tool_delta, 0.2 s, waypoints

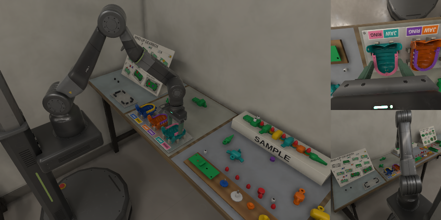R 37 749 839, -1 100 0, -62 0 79, 68. Base. Camera 815, -1 61 80, 100 1 0

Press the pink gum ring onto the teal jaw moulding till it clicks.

R500500503500500500490 B500500500
